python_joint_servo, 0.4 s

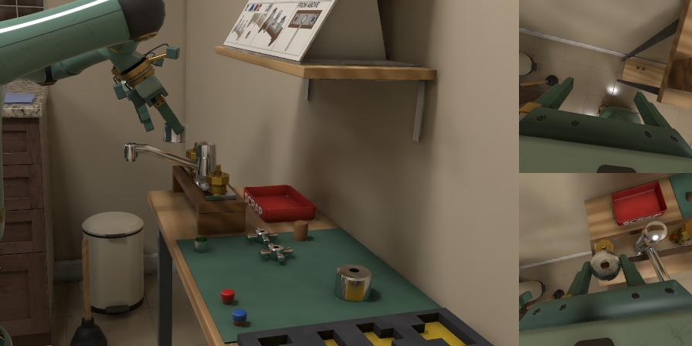R joints 124 3 -101 105 -137 99 74, 505 52 157, 57 0 -82, 0 -100 0, 51. L joints 72 68 -48 129 112 -117 -87, 473 309 120, 34 0 -94, 0 -100 0, 110. Torso joints 230. Base. Camera 298 -1183 385, 30 92 -25, 95 -30 4
right.servo_j([2.162, 0.057, -1.767, 1.833, -2.390, 1.724, 1.288])
right.gripper.move(0.051)
left.servo_j([1.256, 1.192, -0.834, 2.256, 1.961, -2.045, -1.525])
left.gripper.move(0.110)
torso.move(0.230)
base.move(0.000, 0.000, 0.000)

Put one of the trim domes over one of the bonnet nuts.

right.servo_j([2.135, 0.057, -1.780, 1.721, -2.380, 1.671, 1.210])
right.gripper.move(0.041)
